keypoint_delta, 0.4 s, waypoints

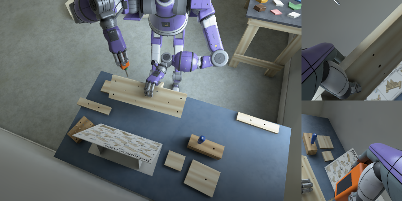R -168 672 513, 0 100 0, 31 0 -95, 34, tips 1 21 122, 19 68 125, 6 73 126, -13 73 121. L -91 996 495, -28 67 -69, 41 73 55, 12, tips 18 -33 125, 21 -61 125, 4 -57 124, -12 -53 121. Base. Camera 1194, -7 91 41, 100 8 0

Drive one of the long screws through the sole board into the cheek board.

R501499501503499485494499515t518551476i501470487m499480493r504495499 L520537550475413442490422467t503449466i498531484m501513493r501501499
